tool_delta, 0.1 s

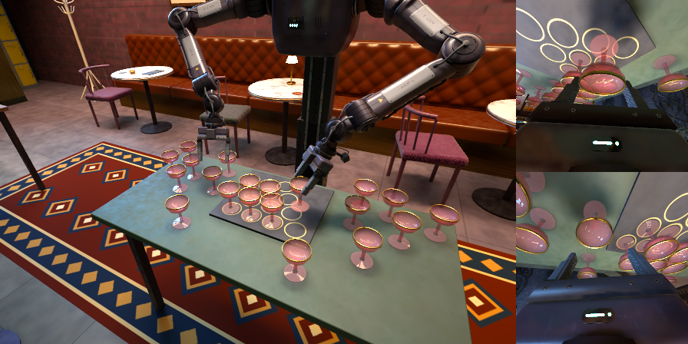R -185 501 901, -6 91 -40, 99 0 -15, 96. L 129 504 724, -52 85 -10, 18 -1 -98, 79. Base. Camera 1399, -1 53 85, 100 2 0

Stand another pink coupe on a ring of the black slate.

R516487516503500506500 L501483520501499501490
